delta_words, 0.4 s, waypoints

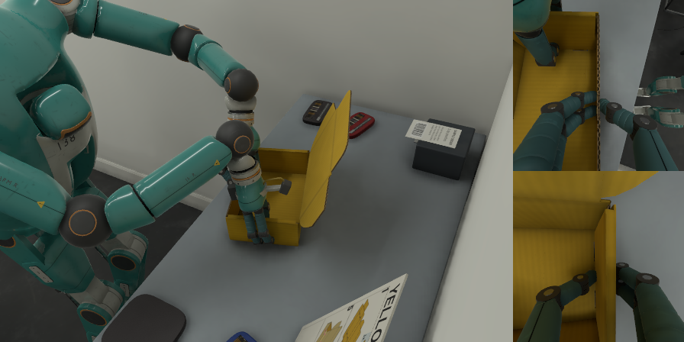R -41 735 614, 18 97 -19, -15 -16 -98, 3, tips 0 -9 142, 12 12 145, -12 11 144. L -100 715 740, -11 88 -46, -97 1 23, 0, tips 0 6 143, 12 -8 145, -12 -7 145. Base. Camera 759, -6 67 74, 100 8 0

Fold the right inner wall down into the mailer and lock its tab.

R down 7 near 3 tipnear 5 cw 1 tipleft 1 close 3t500518490i500483492m500485493 L down 6 tipaway 0t500481489i500517492m500517492 B500500500
